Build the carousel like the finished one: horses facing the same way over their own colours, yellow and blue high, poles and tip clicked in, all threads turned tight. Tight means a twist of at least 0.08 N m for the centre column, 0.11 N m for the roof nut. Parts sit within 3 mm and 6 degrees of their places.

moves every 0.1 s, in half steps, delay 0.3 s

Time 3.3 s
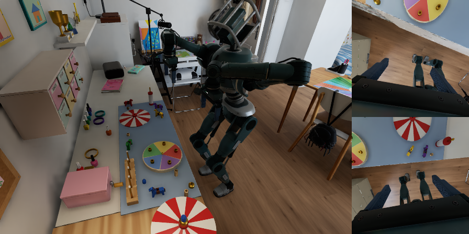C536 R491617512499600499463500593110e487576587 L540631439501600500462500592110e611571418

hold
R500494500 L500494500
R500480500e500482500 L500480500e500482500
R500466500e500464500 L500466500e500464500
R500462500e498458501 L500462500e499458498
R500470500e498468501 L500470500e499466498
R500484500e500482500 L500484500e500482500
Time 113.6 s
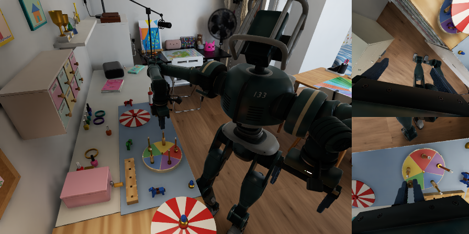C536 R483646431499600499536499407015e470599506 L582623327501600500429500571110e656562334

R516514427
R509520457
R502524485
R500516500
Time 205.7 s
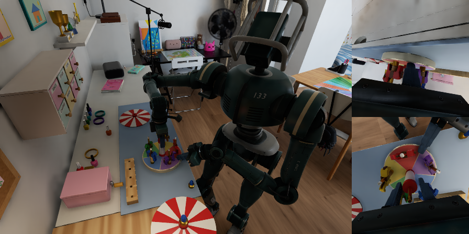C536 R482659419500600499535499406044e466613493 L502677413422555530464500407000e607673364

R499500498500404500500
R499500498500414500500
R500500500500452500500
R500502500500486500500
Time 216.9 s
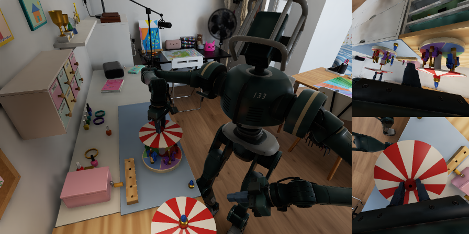C536 R482639419499600499452499412029e465603490 L545655345424557530464500407000e661628331

hold
R500510500
R500522500
R500532500
R500536500
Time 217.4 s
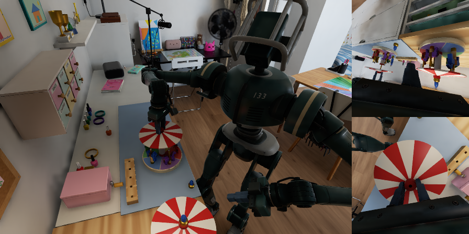C536 R482640419499600499452499412029e465603491 L545655345424557530464500407000e661628331

R500530500
R500518500
R500508500
hold
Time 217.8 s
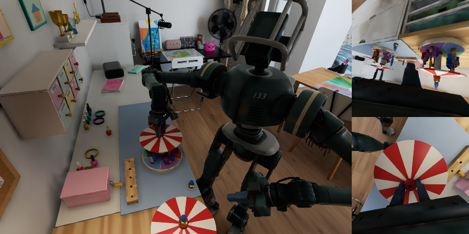C536 R482646419499600499452499412029e465606492 L545655345424557530464500407000e661628331

hold
R500502500500500500512
hold
hold
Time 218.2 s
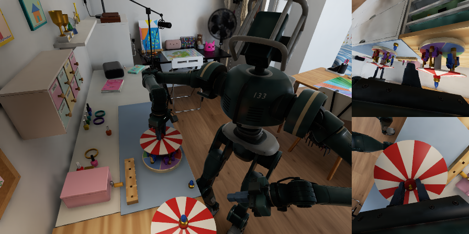C536 R482649419499600499452499412029e465606492 L545654345424557530464500407000e661628331

hold
R500492500
R500480500
R501466497498498501503
R505456492
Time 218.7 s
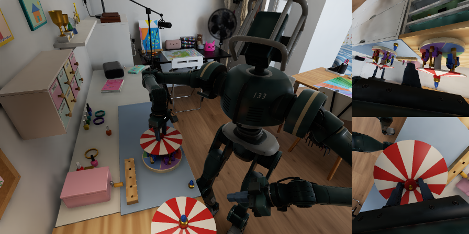C536 R482649419499600499452499412041e465607492 L545655345424557530464500407000e661628331

R517460478500494500500
R533474458502488499500
R545490444502478499500
R550506436500470500500e492496420
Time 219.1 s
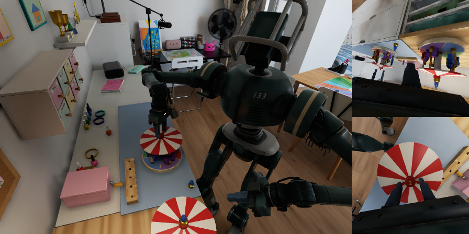C536 R483643418499600498453498412044e465604490 L545654345424557530464500407000e661628331

R551518435500464500500
R553526434499462498500
R553532434499462498500
R550538436500462500500
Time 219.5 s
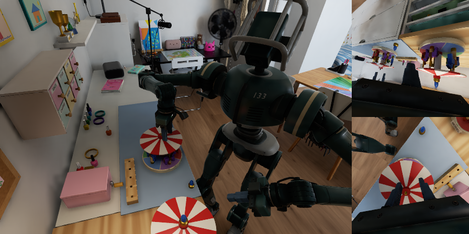C536 R492640407499600499467499406044e463603475 L545655345424557530464500407000e661628331

R549542439500462500500
R548548442500464500500
R543554445500464500500
R539558450499464498500
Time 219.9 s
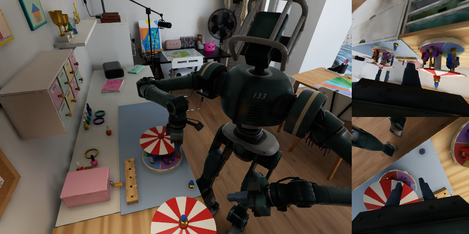C536 R503647393500600500495500400044e465606457 L545654345424557530464500407000e661628331

R534566460499470498500
R526580470500478500500
R514582482498486501500
R506576494
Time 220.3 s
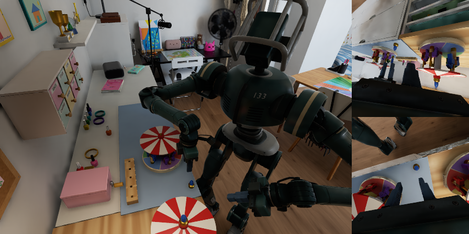C536 R513658381500600500523500403044e470612443 L545655345424557530464500407000e661628331

R500562500
R500544500
R500526500
R500510500
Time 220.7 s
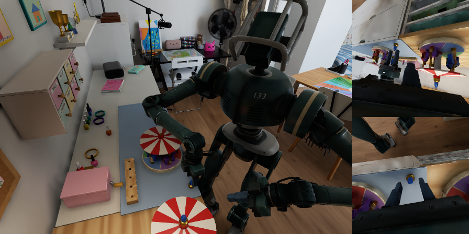C536 R516675377500600500534500406044e473620439 L545655345424557530464500407000e661628331

hold
hold
hold
R500500500
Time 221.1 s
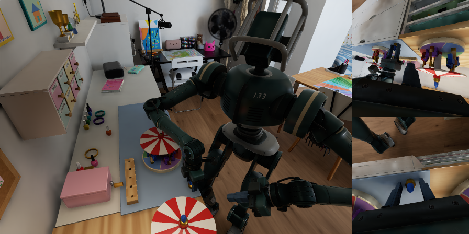C536 R516682377500600500534500406044e474623439 L545655345424557530464500407000e661628331

hold
hold
R498504501502500499500
R497508499502500499460
R497506499500500500460
R500502500500500500460
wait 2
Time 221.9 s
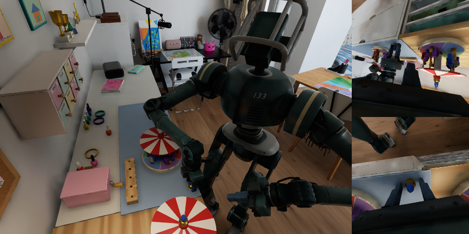C536 R516682377500600500533500406040e474624439 L545655345424557530464500407000e661628331

hold
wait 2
R500488500
R498472501500496500500
R494456506500480500500
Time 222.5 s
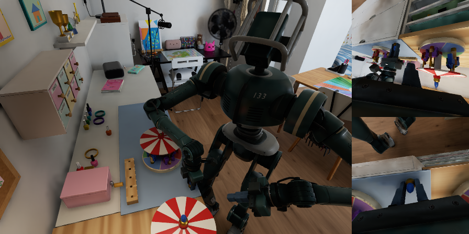C536 R516683377500600500533500406024e474624439 L545655345424557530464500407000e661628331

R490446511500464500500
R488448515499448498500
R487456517501436497500
R486464518502432499500
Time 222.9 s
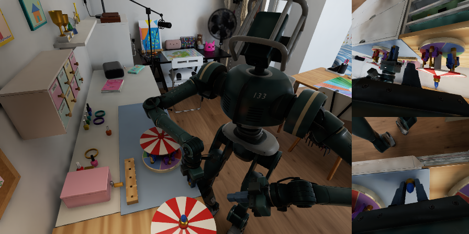C536 R516679377500600500536500407024e473621440 L545655345424557530464500407000e661628331

R487468517500430500500
R487468517499428498500
R485470517500428500500
R486470518502428499500
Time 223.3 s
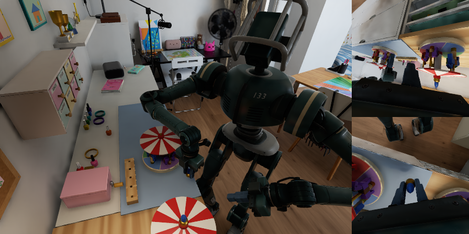C536 R513667381500600500575500434024e470615443 L545655345424557530464500407000e661628331

R486472518502430499500
R484472519499430498500e490474522
R484472519499428498500 Le501494497
R484472519500428500500
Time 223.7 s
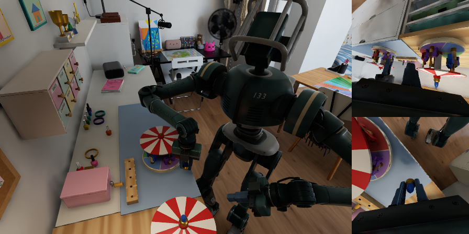C536 R510661385500600501598500482024e468610447 L545655345424557530464500407000e661628331

R485474521502428499500
R483474522502428499500
R482474521500430500500
R482474521499430498500
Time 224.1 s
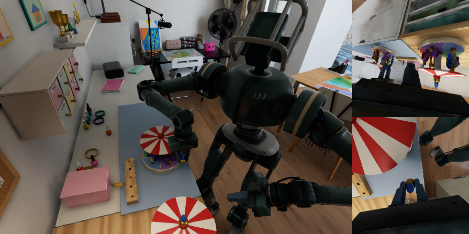C536 R506655389500600500594500535024e466605452 L545654345424557530464500407000e662627331

R483474522501428497500
R483476522502428499500
R483476522500428500500
R482476523500428500500
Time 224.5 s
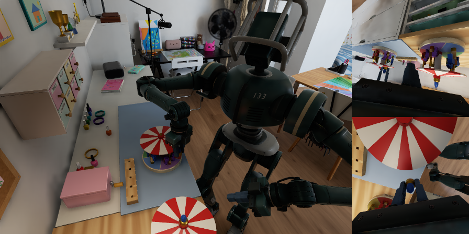C536 R502649394500600500563500578024e464603458 L545655345424557530464500407000e662627331

R482476523500428500500
R482476523500428500500
R482478523500428500500
R482478523500430500500
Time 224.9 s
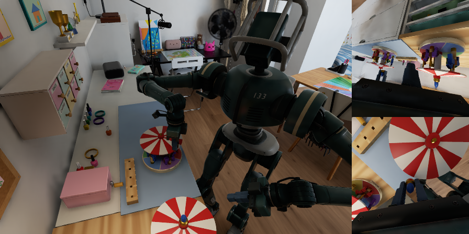C536 R499644399499600500514500599024e463601464 L545655345424557530464500407000e662627331

R482478523502430499500e499488529
R482478523502428499500
R482480523499428498500
R480480524499428498500
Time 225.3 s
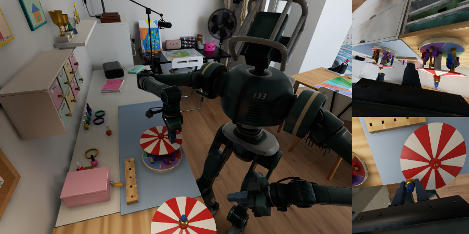C536 R495639404499600500461500592024e463601470 L545655345424557530464500407000e662627331

R479480527500428500500e503480536
R477478531500432500500e505476542
R475478535500436500500e506488543
R471484537500450500500
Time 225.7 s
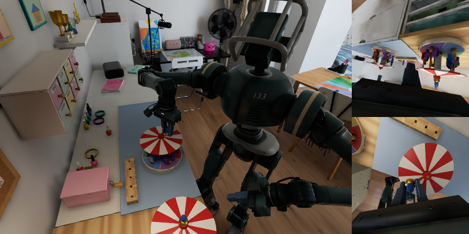C536 R490634409499600499419500559024e463599477 L545654345424557530464500407000e662628331

R471492537500466500500
R482508523500482500500
R494520509
R498516501
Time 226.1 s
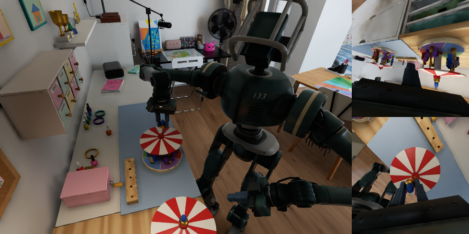C536 R485630416499600499402499518024e464596486 L545655345424557530464500407000e662627331

R500506500
hold
hold
hold
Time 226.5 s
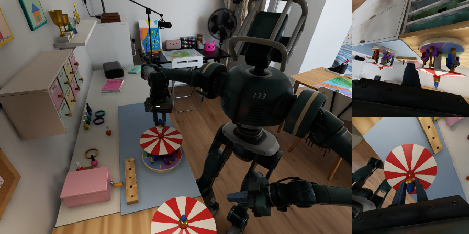C536 R482633419499600499400499510024e465598491 L545655345424557530464500407000e662627331

R500506500
R500514500
R502526499
R502534499
R500536500
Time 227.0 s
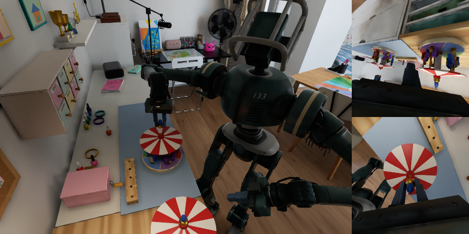C536 R482634419499600499400499510024e465598491 L545655345424557530464500407000e662627331

R500532500
R500526500
R500518500
R500512500
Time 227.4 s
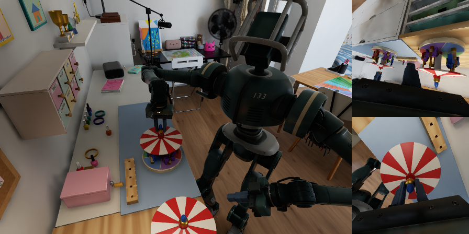C536 R482640419499600499400499510024e465601492 L545655345424557530464500407000e662627331

R500510500
R500506500
R500506500502500499500
hold
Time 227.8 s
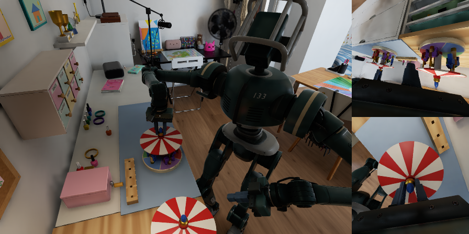C536 R482644419499600499400499510024e465602492 L545655345424557530464500407000e662627331

hold
R500506500500544500500 L495500510
R500506500500590500500 L487498525500504500500
R500506500502608499500e498494501 L475498546500508500500
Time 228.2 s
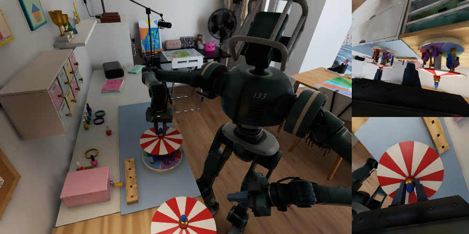C536 R482644419499600499400500510024e465603492 L545654345424557530464500407000e662627331

R500506500502610499500 L464498567500510500500
R500506500500608500500 L456496584500512500500
R500506500500608500500 L452494593500512500500
R500506500500610500500 L452494596500514500500
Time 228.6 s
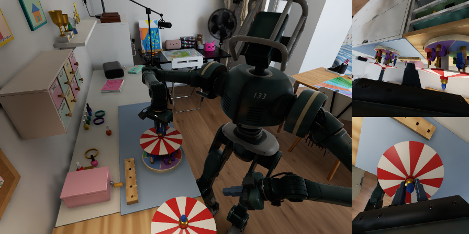C536 R482644419499600499425500566024e465602492 L541654352425557533460500408000e658631330

R500506500500610500500 L451496595499514498500
R500506500500608500500e498496501 L451496595500514500500
R500506500502610499500 L451496595500514500500
R500506500500610500500 L451500595500512500500
